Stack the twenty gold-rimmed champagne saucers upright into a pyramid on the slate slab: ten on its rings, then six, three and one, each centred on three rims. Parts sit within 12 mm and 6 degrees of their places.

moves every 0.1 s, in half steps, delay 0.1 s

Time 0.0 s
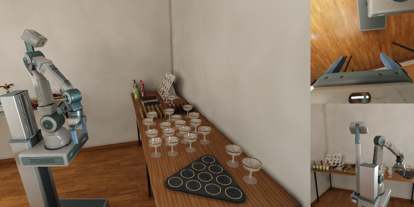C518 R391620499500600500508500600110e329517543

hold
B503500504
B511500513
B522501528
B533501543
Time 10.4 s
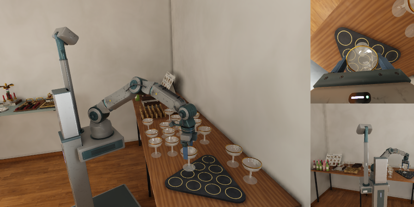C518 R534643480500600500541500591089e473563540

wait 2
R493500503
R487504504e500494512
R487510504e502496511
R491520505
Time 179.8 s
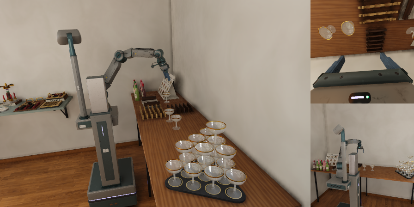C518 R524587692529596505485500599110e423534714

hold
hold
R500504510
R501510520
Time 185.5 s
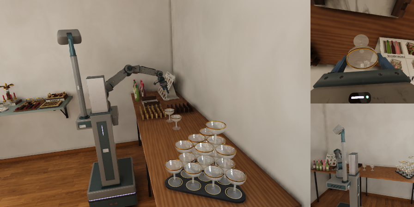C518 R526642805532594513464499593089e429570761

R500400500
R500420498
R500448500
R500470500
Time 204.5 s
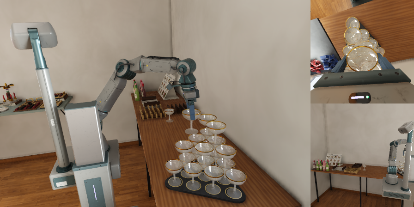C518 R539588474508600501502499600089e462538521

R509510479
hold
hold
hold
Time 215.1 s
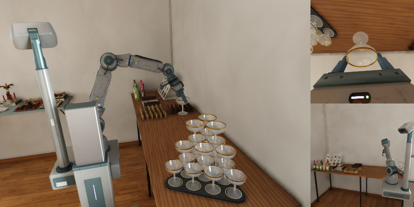C518 R542595562541591510478499598087e432526548

R517450395500514500500
R517450395500514500500
R517452395500514500500
R517452397500514500500
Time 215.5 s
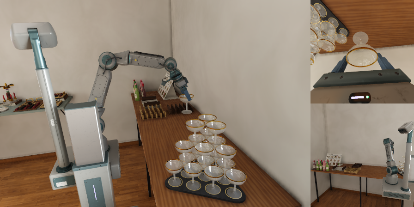C518 R546585541542591506489499599087e434525542

R517450395500514500500
R517452397500514500500e529506486
R517452397500514500500e533510485
R517454397498514500500
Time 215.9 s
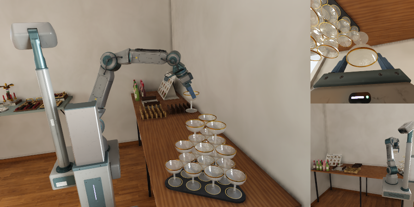C518 R549575519542591502499499600087e440526538

R515454393498514500500
R517456393500512500500
R517460393500512500500
R518466391500510500500
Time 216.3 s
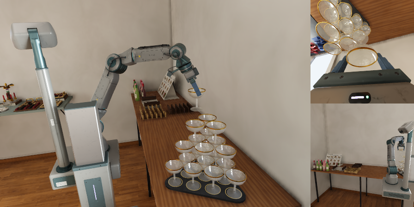C518 R552567500541591498507499600087e447529533

R515470395500510498500
R513486407500508498500
R512500427500506500500
R507510455
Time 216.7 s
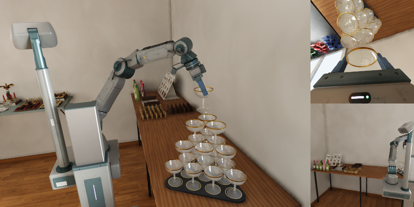C518 R555561476541591495515499599087e459535520

R504510478
R499506494498502498500
hold
R500498500
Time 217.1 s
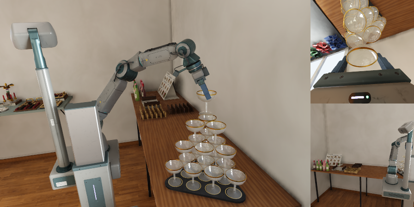C518 R556563472541591494516499599087e460536519

hold
hold
hold
R500508500502500502500
R502520500
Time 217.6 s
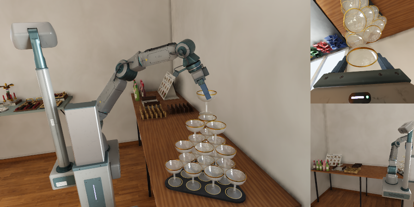C518 R556563472542591494516500599087e460536519

R502530500502500500500
R500534500502500500500
R498530500
R500526500
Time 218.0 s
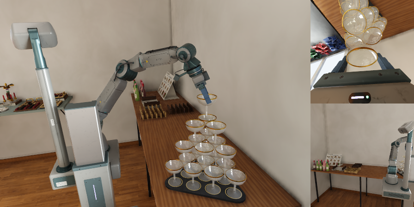C518 R556569472541591495516498599087e460536520

R500518502
R498510502
hold
hold
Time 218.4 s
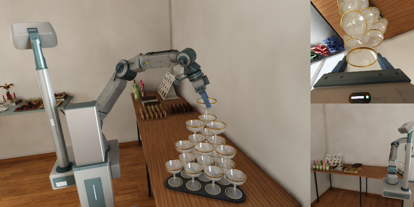C518 R556573472541591495516498599087e459536521

hold
R500502500500500500513
hold
hold
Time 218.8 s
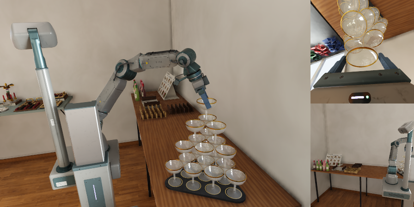C518 R556573472541591495516498599100e459536521

hold
R500494500
R500486500
R496470499
R490448500498500502500
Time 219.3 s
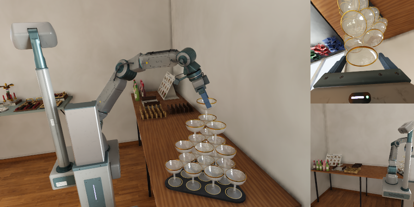C518 R556571472541591495516498599100e460536520

R470442507
R445452517
R419466527498500500510e419450536
R402478533e395444538
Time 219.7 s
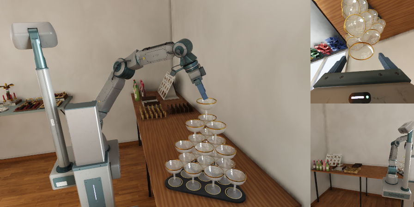C518 R551562473540591494516499599100e455532521

R395486536
R393488533
R402490529
R419492523
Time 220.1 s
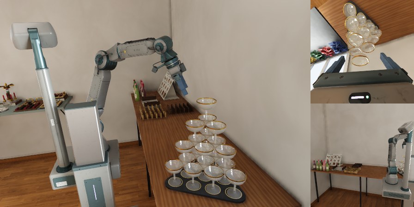C518 R527558481541591494516500599110e423519524

R445496515
R468496509
R485498506
hold
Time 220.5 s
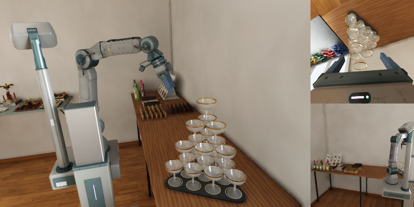C518 R517557484541591494516500599110e411517517

R498500502
hold
hold
hold
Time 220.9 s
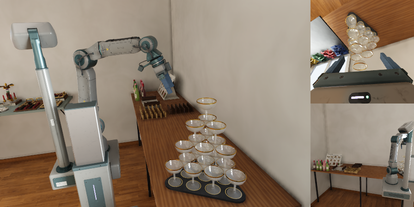C518 R516557484540591494516500599110e410517516

hold
hold
hold
hold
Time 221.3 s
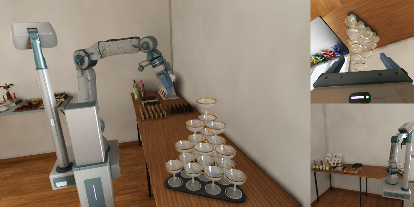C518 R516557484540591494516500599110e410517516

hold
hold
hold
hold
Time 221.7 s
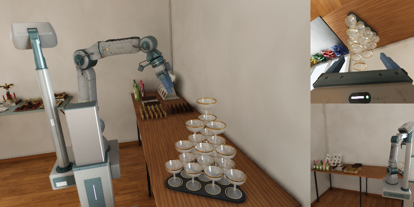C518 R516557484540591494516500599110e410517516

done
